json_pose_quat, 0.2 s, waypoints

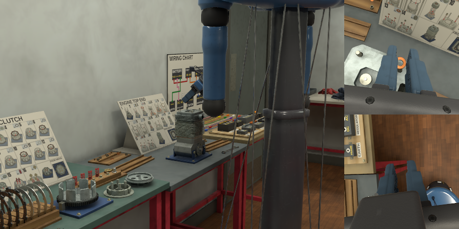R 364 -390 1064, 44 -26 -86, -74 -65 -18, 17. L 438 175 1065, 47 53 -70, 74 -67 0, 17. Base. Camera -1507 1096 1349, 90 -39 -17, -40 -92 0
{"right": {"position": [0.364, -0.390, 1.064], "rotation": [0.024, 0.868, -0.419, 0.266], "gripper": 0.017}, "left": {"position": [0.438, 0.175, 1.065], "rotation": [0.160, -0.842, -0.375, -0.352], "gripper": 0.017}, "base": [0.000, 0.000, 0.000]}

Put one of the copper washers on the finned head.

{"left": {"position": [0.439, 0.168, 1.050], "rotation": [0.155, -0.845, -0.373, -0.350], "gripper": 0.009}}
